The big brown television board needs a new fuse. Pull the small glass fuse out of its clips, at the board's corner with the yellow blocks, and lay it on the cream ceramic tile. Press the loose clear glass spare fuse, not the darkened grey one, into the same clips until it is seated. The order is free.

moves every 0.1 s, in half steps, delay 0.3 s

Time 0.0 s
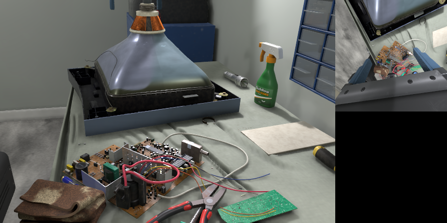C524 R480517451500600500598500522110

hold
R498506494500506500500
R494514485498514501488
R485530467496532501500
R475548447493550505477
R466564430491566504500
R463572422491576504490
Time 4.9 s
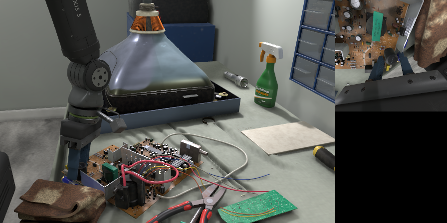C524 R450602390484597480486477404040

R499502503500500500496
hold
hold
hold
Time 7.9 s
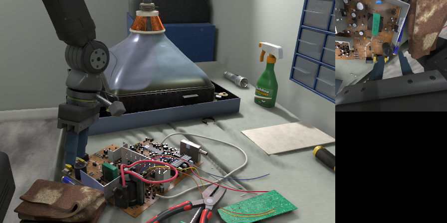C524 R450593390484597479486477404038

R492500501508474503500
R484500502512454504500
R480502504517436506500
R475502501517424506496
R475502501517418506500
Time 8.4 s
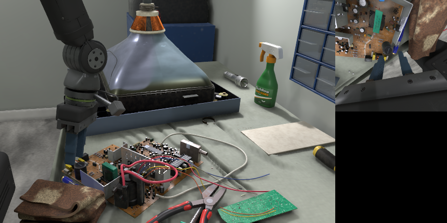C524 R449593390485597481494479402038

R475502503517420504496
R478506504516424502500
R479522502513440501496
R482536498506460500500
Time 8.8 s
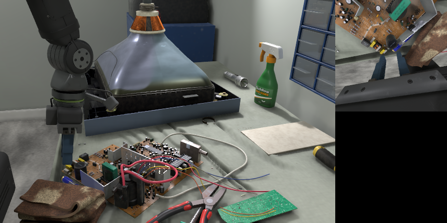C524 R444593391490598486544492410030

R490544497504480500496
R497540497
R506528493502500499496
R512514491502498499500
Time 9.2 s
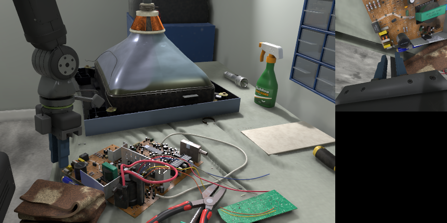C524 R440597391494599491577499437022

R500506500500500500500
R499502498
hold
hold
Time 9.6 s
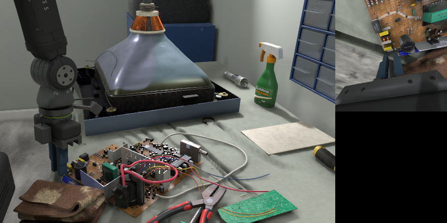C524 R440602391494599492579500439014

hold
R494500502498500501497
R491502505
R493506505
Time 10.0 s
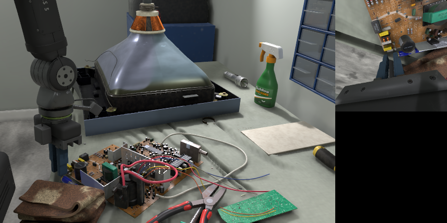C524 R439602391494599492579499439014

R498510501
R505508496
R510506492
R513502490502500499500
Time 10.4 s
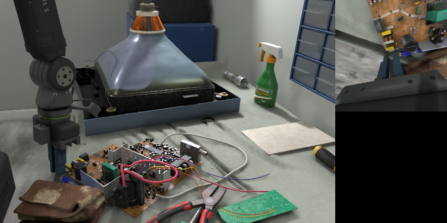C524 R438602391494599491579499439011

R515500490502498499500
R516500487504498499500
R515500488
R509500496502500499500
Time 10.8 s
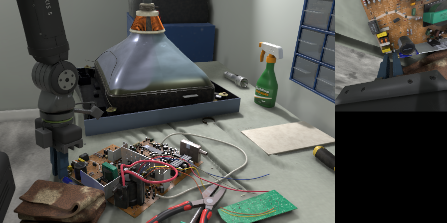C524 R440604390494599492579500439011

R504498505504500499500
R504500509
R503500507505498496500
R504500505
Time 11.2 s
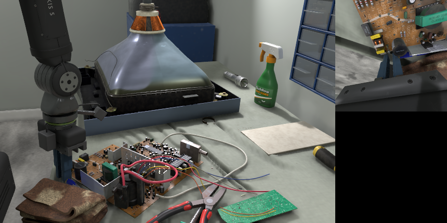C524 R443604388495600493580500440011

hold
hold
R501500502
R501500502500500500497
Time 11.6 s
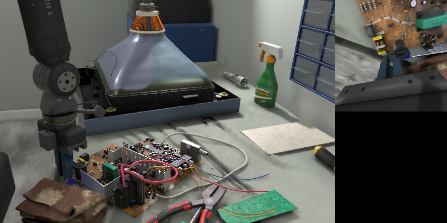C524 R443603389497600496580500440010

hold
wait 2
R500500500500500500497
hold
hold
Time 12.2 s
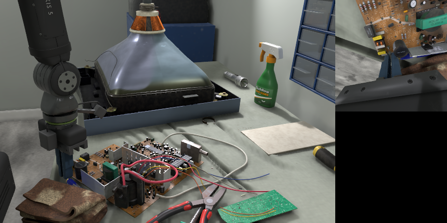C524 R443603390497600496580500440005

hold
R500500500497502503500
R500498500496502506505
R500496500495500508500
R500494500494500511500
R500494500493500509500
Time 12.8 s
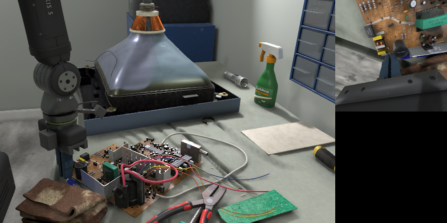C524 R443603390496600495580500440004

R500494500490500508500
R501494502488500509500
R501494502488500507500
R501494502490500506500
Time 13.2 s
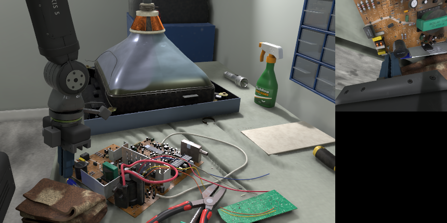C524 R443603390489599491580503440004

R500494500490500506500
R502494499488500507500
R500494500488498507500
R501494502491500505500
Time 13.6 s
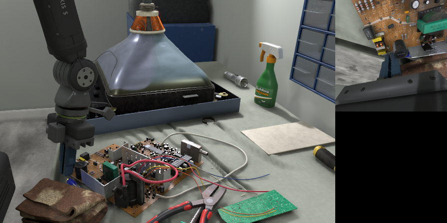C524 R443602390484597482580502440004

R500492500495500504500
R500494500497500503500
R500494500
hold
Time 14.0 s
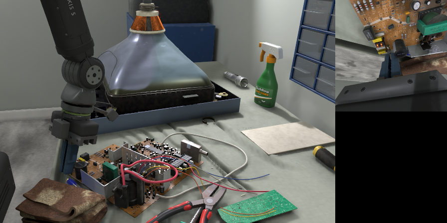C524 R443601390480595475580501440004

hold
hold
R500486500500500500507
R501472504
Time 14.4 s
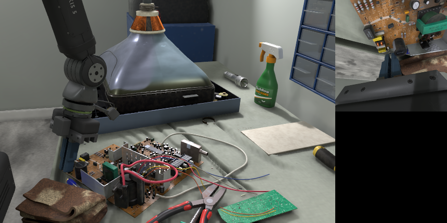C524 R443599390478594474580502440005

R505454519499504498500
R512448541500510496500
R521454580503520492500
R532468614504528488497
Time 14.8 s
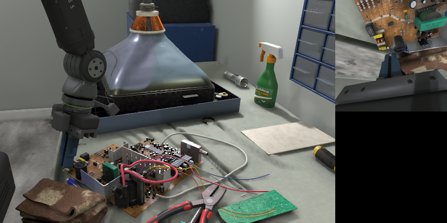C524 R444596390478594474580502440005

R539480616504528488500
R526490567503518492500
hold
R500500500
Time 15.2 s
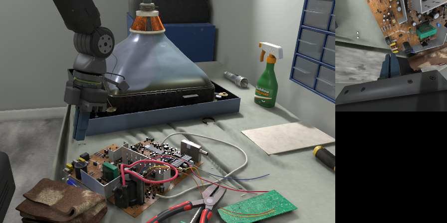C524 R449587408481596478570497428002

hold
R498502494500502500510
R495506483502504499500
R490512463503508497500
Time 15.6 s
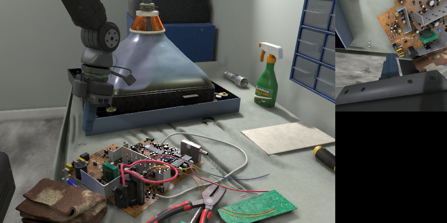C524 R451586414482596480566497425000

R482518438505512496500
R478522423507516495500
R478524416507518497500
R479522431506516498500
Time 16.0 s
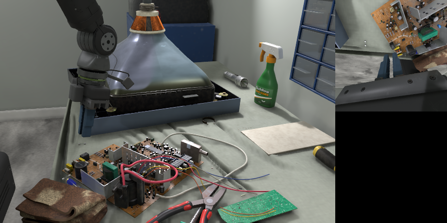C524 R450588409483597482563497422010

R484516448506512498500
R492508473503508497500
R497502488
hold
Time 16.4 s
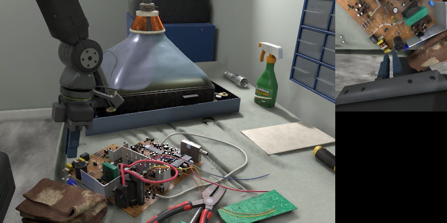C524 R445593393483598489553500415010

hold
hold
R492506495501498497500
R486514491502498495500
R480524486505498492500
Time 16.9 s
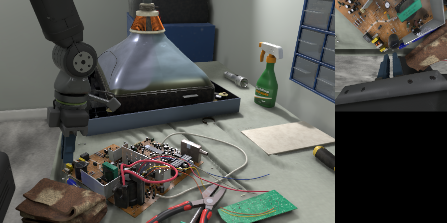C524 R445593391484598490551500414010

R482530488507498491500
R488530492505498492500
R497526497
R500520500501500497500
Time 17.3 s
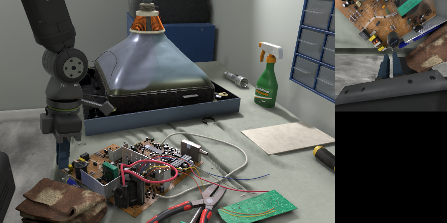C524 R442597389488599493552500415010

R502514499
R502510499
R502510499
R501510497
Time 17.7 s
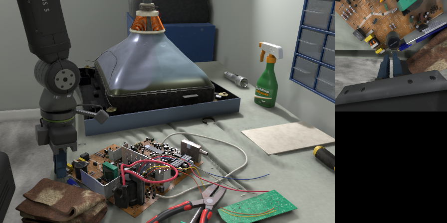C524 R441602388492599495553500415010

R501508497
R502506499
R500506500
R500504500
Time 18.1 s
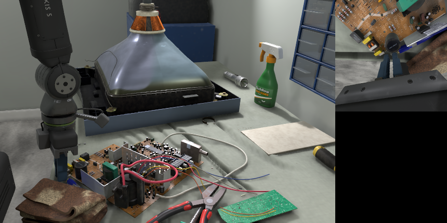C524 R441604388492600495553500415010

hold
hold
R500500500500500500497
hold
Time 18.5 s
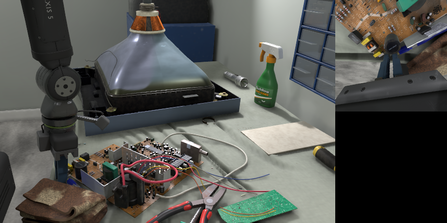C524 R441605388492600495553500415010

hold
R500500500500500500497
hold
hold
R500500500500500500508
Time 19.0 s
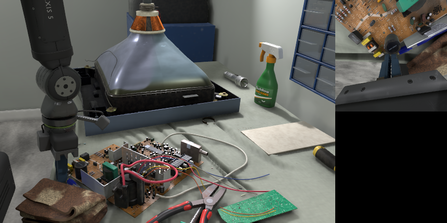C524 R441605388492600495553500415005

hold
hold
hold
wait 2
R500486500499500503506
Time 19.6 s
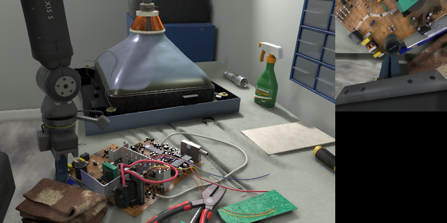C524 R441605388492600495553500415004

R500470500497500503500
R501450504497500508500
R503436514494500511500
R513442544495504508500
R525456580497510503500
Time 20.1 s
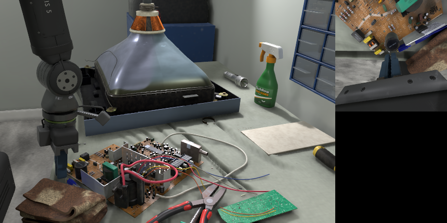C524 R441602388490599494553500415004

R537468610500512500500
R544470624501514497500
R558474628501516497500
R573478620502516499500
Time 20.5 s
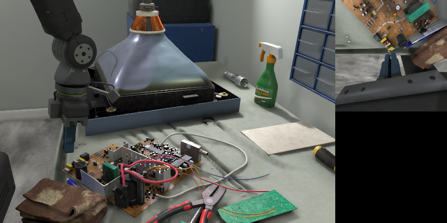C524 R445590399485599491549500413004

R594482609502516499500
R613486602503516497500
R629490587503514497500
R633494571503514497500
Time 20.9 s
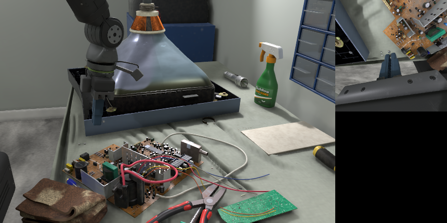C524 R457585424485599493539499408004

R643498554501514497500
R646502538501510497500
R650508521501508497500
R653512507500506500500
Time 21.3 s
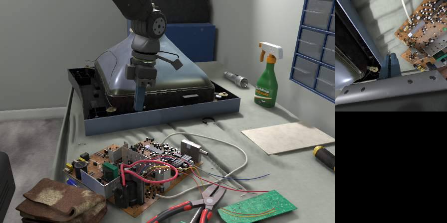C524 R484582441486599496529500404004

R651514497500506500500
R650518495500506500500
R636524492
R629532490499504498500
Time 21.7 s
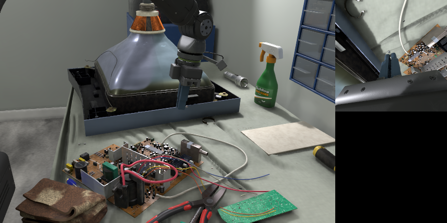C524 R514584445486599497524500403004

R608534490
R591538492
R564530494
R539520495
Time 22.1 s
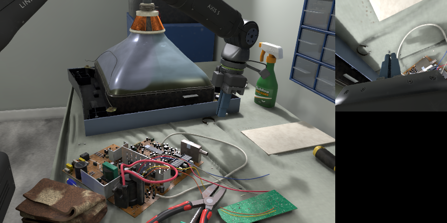C524 R542589443486599497520500402004

R518508497
hold
hold
hold
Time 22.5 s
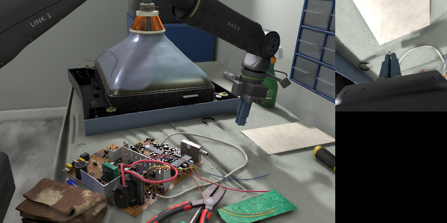C524 R554594442486599497520500402004

R512506504
R526512507
R542522507
R547528510
R539530506
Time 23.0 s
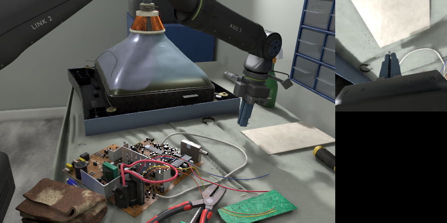C524 R556595443487599497520500402004

R523526504
R510518503
R503514501
hold
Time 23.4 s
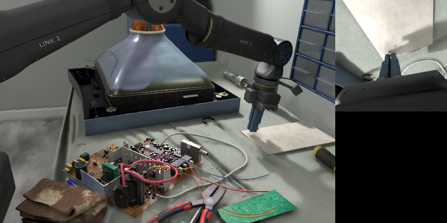C524 R564600444486599497520500402004

R500502500
hold
hold
R500500500500500500510
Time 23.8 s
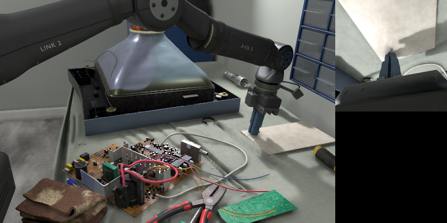C524 R565603444487599497520500402004

R500500500500500500508
hold
hold
hold
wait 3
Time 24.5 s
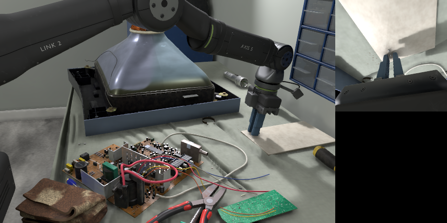C524 R565603444487599497520500402012

R502488499
R500474500
R484462498
R461458494
R432452490
R406454490
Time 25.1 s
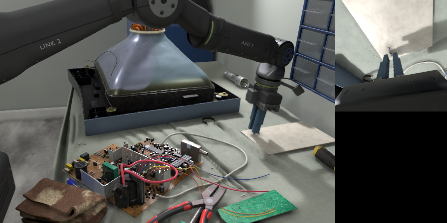C524 R565599444487599497520500402012

R382452499501500497500
R367452507502498495500
R359460512502498493500
R354472512502500493500
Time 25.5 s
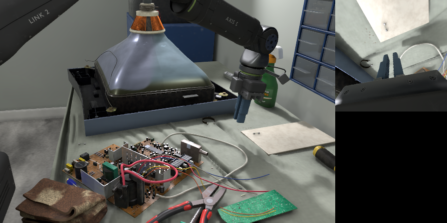C524 R549590443487599497520500402012

R349484510502500493500
R350490505500500494500
R354498499500500496500
R353504493500500496500
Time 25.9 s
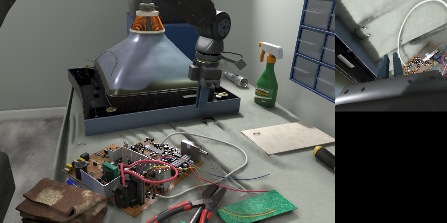C524 R521583445493600499521500402012

R365510484501500497500
R373516477501500497506
R384522468
R387526463
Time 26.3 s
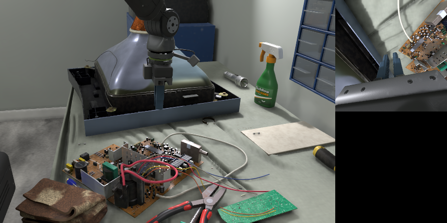C524 R491583444497600499521500402012

R392528459500500500500
R393528456501500497506
R402528459
R411524464
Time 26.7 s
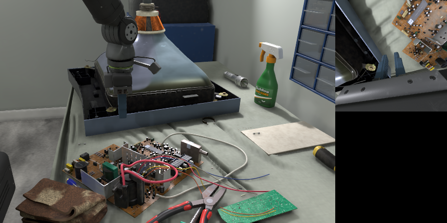C524 R470587438498600500521500402018

R437518475500500500500
R462510485
R482506492
hold
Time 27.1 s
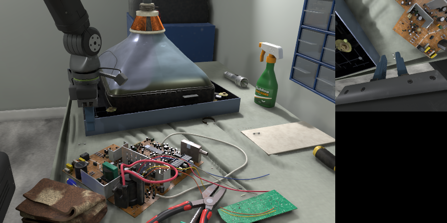C524 R447593429500600500521500402024

hold
hold
R496508500500500496496
R489516498502500489500
R478526498503498481500
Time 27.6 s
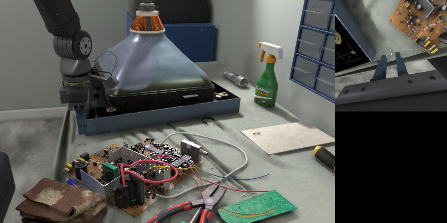C524 R444594428500600500521500402024

R473534496504500477496
R476536499504500483500
R485530500503500492496
R496520500
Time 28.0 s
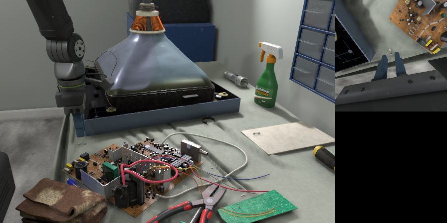C524 R442597427507600501521500402020

R497514499
R500508500
R500506500501500502500
R500506500
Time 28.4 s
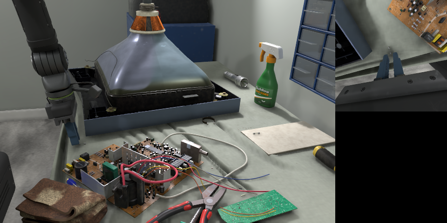C524 R438603427515599503522500402013

R500506500501500502500
R500504500
hold
hold
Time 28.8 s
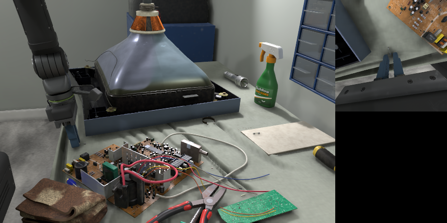C524 R438605427514599504521501402013

R502502499
R502500499500500500497
hold
hold
R501500502500500500497
